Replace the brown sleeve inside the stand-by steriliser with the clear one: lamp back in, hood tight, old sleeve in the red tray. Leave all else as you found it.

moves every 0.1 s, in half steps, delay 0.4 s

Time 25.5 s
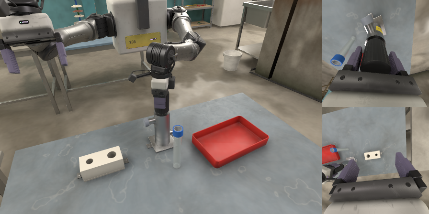C536 R430549356517589458407500463094e392558433 L499606403500600501527500596064e534577475

L500500500500608500500e504488500
L500500500500608500500
L500500500500608500500
L500502500500608500500
L500500500500608500500
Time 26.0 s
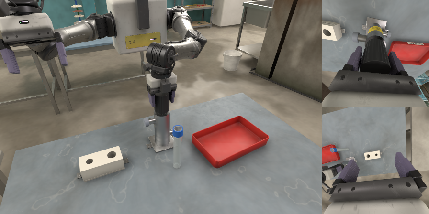C536 R430549356517589458407500463094e392558433 L499606403500600501596500527064e536575475

L500500500500608502500e506486499
L500500500500608502500
L502498500498608500500
L500500500498608500500
L500500500500608500500
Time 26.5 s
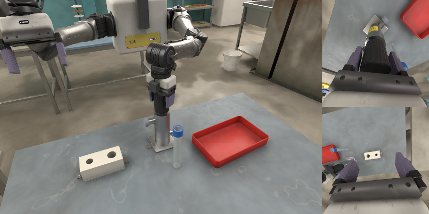C536 R430549356517589458407500463094e391558433 L499606403500600501572500431064e536573475

L500500500500608500500
L500500498500608500500
L500500500500608500500
L498500500500608500500e502490500
L500500500500606500500
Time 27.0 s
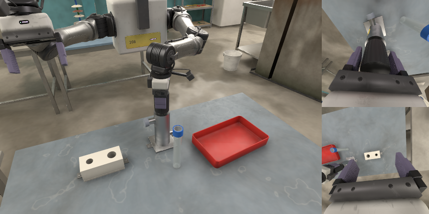C536 R430549356517589458407500463094e392558433 L499606403500600500478500402064e538571475

L500500500500608502500
L500500500500608502500
L500500500500600500500
L500500500500562500500
L500500500500522500500
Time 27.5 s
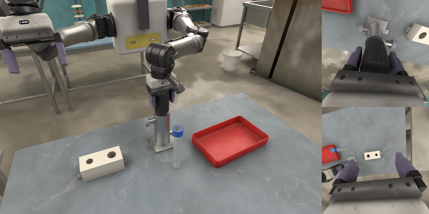C536 R430549356517589458407500463094e392558433 L499606403500600500405500468064e538569474

hold
L500500500500500500460
L500500500500498500460
L500500500500498500460
hold
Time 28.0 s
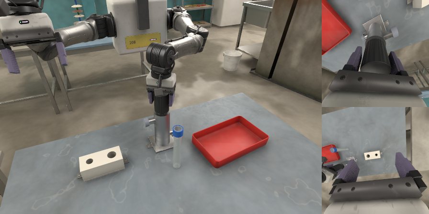C536 R430549356517589458407500463094e392558433 L499606403500600500404500527064e538569474

L500500500500500500460
L500500500500500500490
L500500500500492500490
L500500500500454500490e502498502
L500500500500414500500
L500500500500396500500
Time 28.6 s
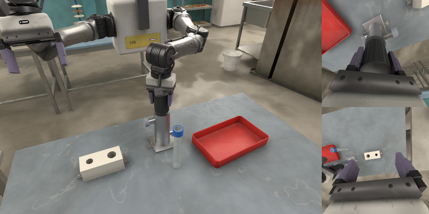C536 R429549356517589458407500463094e392558433 L499606403500600500403500526056e538569474

L500500500500392500500
L500498500500390500500e500496498
L500498500500390500500
L500498500500392500500
L500498500502392498500
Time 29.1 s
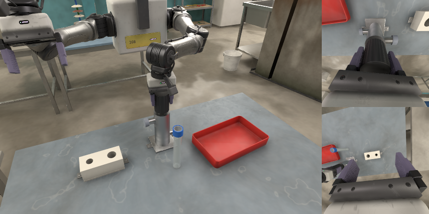C536 R430549356517589458407500463094e392558433 L499606403500600500404500472056e538570474

L500498500502390500500
L500498500502392500500
L500496500502406500500
L500496500502420500500e498496500
L500498500500426498500
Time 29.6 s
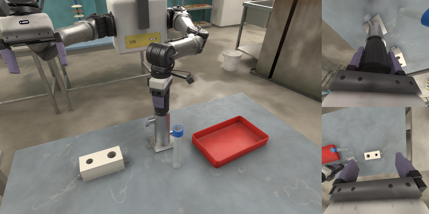C536 R430549356517589458407500463094e391558433 L499606403500600500475500403056e538570475

L502498500500428500500
L500498500500428500500
L500498500500432500500
L500498500500458500500
L500498500
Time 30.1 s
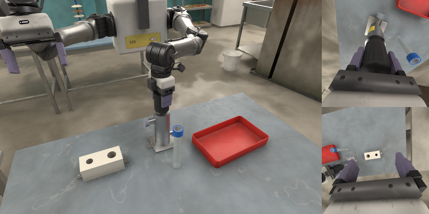C536 R430549356517589458407500463094e392558433 L499605403500600500558500418056e537571474

hold
L500498500500500500500
hold
R502502500500500500460 L500498500
R511506507500500500460 L500484500
